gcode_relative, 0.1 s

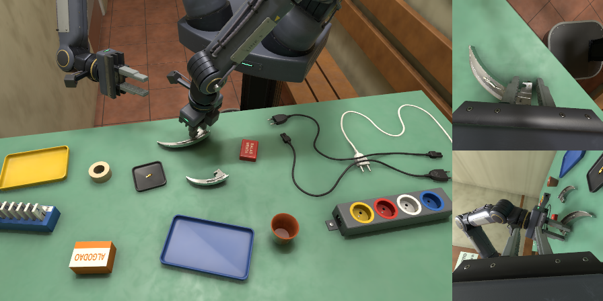R 497 -77 946, 0 100 2, 27 2 -96, 27. L 456 50 818, -9 -21 -97, -98 17 5, 31. Camera 935 382 1436, -57 -29 -77, -48 88 2

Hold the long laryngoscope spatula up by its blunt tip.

T2 G91 G1 X0.0 Y0.0 Z0.0 A0.0 B0.0 C0.0 S0.0
